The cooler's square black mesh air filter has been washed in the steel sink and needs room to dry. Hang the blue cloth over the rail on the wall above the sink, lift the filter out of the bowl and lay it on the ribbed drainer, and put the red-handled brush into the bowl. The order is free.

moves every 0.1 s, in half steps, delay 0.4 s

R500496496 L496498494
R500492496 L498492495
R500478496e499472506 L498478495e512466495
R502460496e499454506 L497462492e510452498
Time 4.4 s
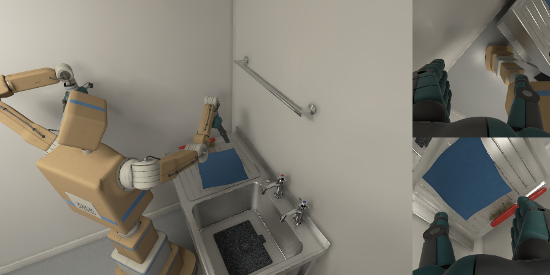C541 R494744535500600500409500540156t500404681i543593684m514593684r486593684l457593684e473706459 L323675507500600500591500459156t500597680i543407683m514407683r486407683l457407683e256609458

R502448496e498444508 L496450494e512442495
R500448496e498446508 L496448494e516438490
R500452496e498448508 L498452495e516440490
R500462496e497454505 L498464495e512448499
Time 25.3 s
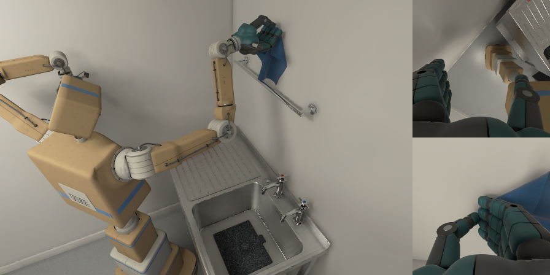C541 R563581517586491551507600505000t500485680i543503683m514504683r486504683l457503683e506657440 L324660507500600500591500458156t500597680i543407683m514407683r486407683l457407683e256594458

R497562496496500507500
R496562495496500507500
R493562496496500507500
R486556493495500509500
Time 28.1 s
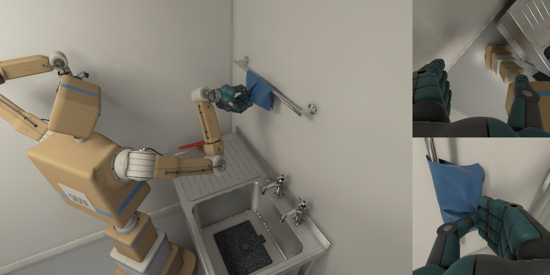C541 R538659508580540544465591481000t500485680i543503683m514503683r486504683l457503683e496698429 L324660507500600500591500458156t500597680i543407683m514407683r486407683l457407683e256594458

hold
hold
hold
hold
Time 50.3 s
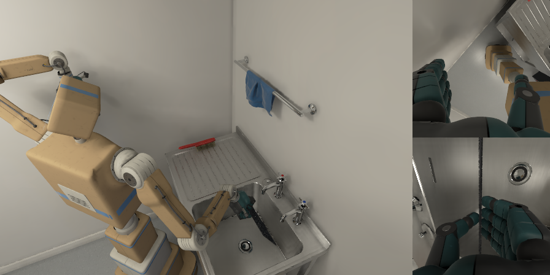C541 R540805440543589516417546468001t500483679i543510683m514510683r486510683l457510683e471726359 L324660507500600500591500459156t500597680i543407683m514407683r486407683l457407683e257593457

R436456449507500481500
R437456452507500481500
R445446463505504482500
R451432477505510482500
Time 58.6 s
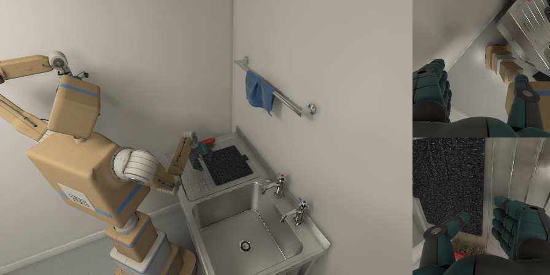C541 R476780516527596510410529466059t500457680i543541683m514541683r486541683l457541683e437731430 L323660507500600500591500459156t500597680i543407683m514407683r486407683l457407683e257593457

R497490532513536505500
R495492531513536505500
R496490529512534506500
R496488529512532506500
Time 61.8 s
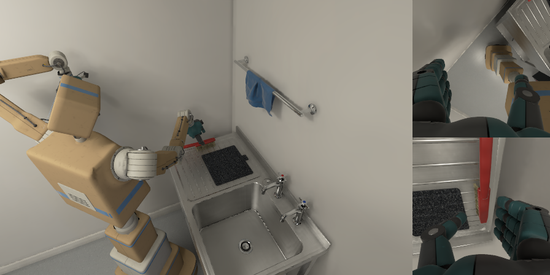C541 R470767559528592527467483593069t500451680i543546683m514546683r486546683l457546683e442708458 L323660507500600500591500459156t500597680i543407683m514407683r486407683l457407683e256593457

R501526503
R502512501
hold
hold
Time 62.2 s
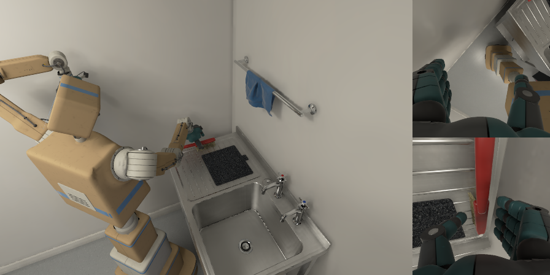C541 R468779561527591532465478591069t500451680i543546683m514546683r486546683l457546683e440710457 L323660507500600500591500459156t500597680i543407683m514407683r486407683l457407683e257593457

hold
R501496494
hold
R501496494
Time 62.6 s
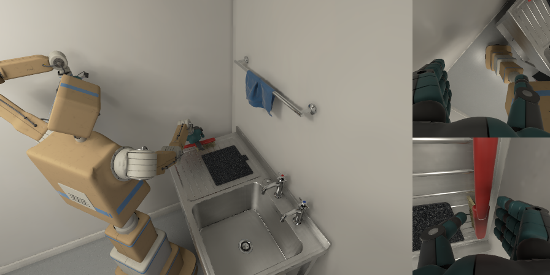C541 R468782562527590533465478591069t500451680i543546683m514546683r486546683l457546683e440709458 L323660507500600500591500459156t500597680i543407683m514407683r486407683l457407683e257593457

hold
hold
hold
Rt500505500i500495500m500495500r500495500l500495500
hold
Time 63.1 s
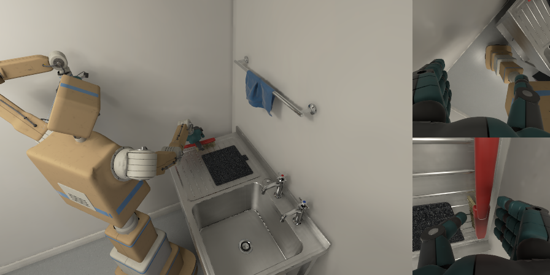C541 R468782562527590533465477591069t500451680i543546683m514546683r486546683l457546683e440709458 L323660507500600500591500458156t500597680i543407683m514407683r486407683l457407683e257593457

Ri500495500m500495500r500495500l500495500
Rt500505500i500495500m500495500r500495500l500495500
Rt500505500i500495500m500495500r500495500l500495500
Rt500505500i500495500m500495500r500495500l500495500
Rt500505500i500495500m500495500r500495500l500495500
Rt500505500i500495500m500495500r500495500l500495500
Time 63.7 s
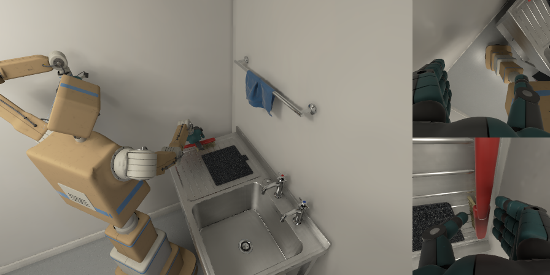C541 R468782562527590533465478591061t500455680i543541683m514541683r486541683l457541683e440709458 L323660507500600500591500458156t500597680i543407683m514407683r486407683l457407683e257593457

Rt500505500i500495500m500495500r500495500l500495500
Rt500505500i500495500m500495500r500495500l500495500
Rt500505500i500495500m500495500r500495500l500495500
Rt500505500i500495500m500495500r500495500l500495500
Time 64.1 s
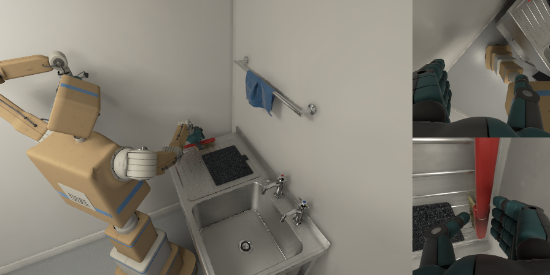C541 R468782562527590533465478591051t500459681i543536684m514536684r486536684l457536684e440709458 L323660507500600500591500459156t500597680i543407683m514407683r486407683l457407683e257593457

Rt500506500i500495500m500495500r500495500l500495500
Rt500505500i500495500m500495500r500495500l500495500
Rt500505500i500495500m500495500r500499500l500495500
Rt500500499i500495500m500495500r500501500l500495500
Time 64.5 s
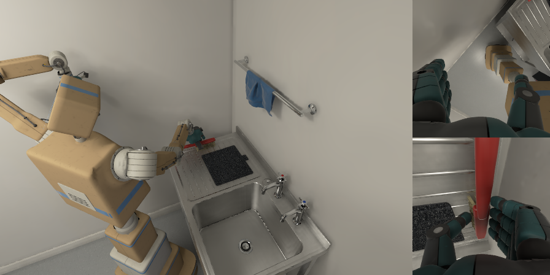C541 R468782562527590533465477591040t500464681i543530683m514530683r486530683l457530683e440709458 L323660507500600500591500459156t500597680i543407683m514407683r486407683l457407683e257593457

Ri500495500m500495500l500495500
Ri500494500m500494500l500494500
Rt500501500
Rt500501500i500494500m500494500l500494500
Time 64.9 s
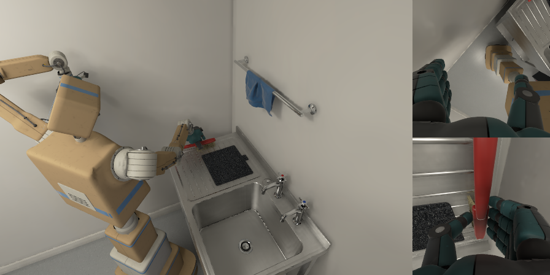C541 R468782562527590533465477591033t500467681i543526684m514526684r486526684l457526684e440709458 L323660507500600500591500458156t500597680i543407683m514407683r486407683l457407683e257593457

Ri500494500m500494500l500494500
Rt500501499i500494499m500494499l500494499
Ri500493499m500498499l500498499
hold
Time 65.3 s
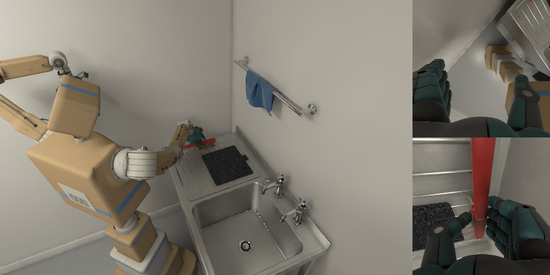C541 R468782562527590533465477591033t500465681i543524684m514524684r486524684l457524684e440709458 L323660507500600500591500458156t500597680i543407683m514407683r486407683l457407683e257593457

Rt500501500
hold
Rt500501500i500495500m500499500l500499500
Rt500501500
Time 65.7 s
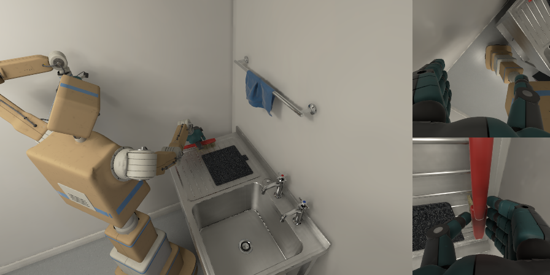C541 R468782562527590533465477591033t500463680i543522684m514522684r486522684l457522684e440709458 L323660507500600500591500458156t500597680i543407683m514407683r486407683l457407683e257593457

Ri500498500
Rt500509498i500496499m500496499r500496499l500496499
Rt500518495i500492498m500492498r500492498l500492498
Rt500524492i500489496m500489496r500489496l500489496
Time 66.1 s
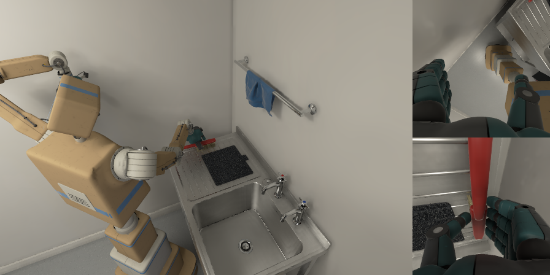C541 R468782562527590533465477591034t500463681i543522684m514522684r486522684l457522684e440709458 L323660507500600500591500459156t500597680i543407683m514407683r486407683l457407683e257593457

hold
Rt500523493
Rm500490497r500490497l500490497
hold
hold
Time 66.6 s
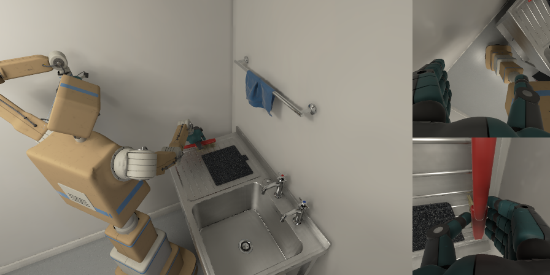C541 R468782562527590533465478591030t500465680i543521684m514521684r486521684l457521684e440709458 L323660507500600500591500459156t500597680i543407683m514407683r486407683l457407683e257593457

hold
hold
R498492495
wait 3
R502476487
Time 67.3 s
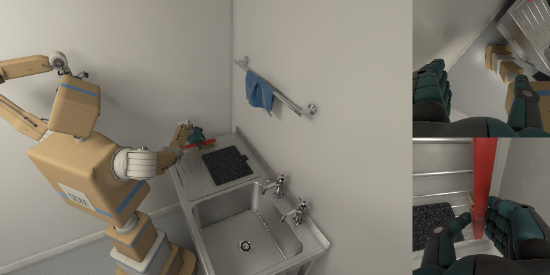C541 R468782562527590533465477591030t500465680i543521683m514521683r486521683l457521683e440709458 L323660507500600500591500458156t500597680i543407683m514407683r486407683l457407683e256593457

R506456476
R511440461500500500500
R520436443
R539458423496502500500
